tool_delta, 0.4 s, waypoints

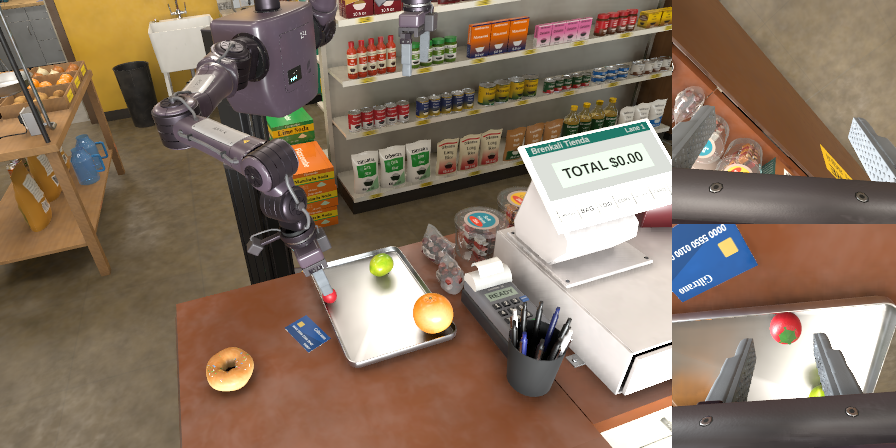R -76 632 744, 24 97 8, -30 0 96, 47. L 168 328 1167, 0 100 0, 46 0 89, 110. Camera 698, -4 55 83, 100 8 0

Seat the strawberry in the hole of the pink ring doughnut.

R500501503500500500500 L500500500500500500500
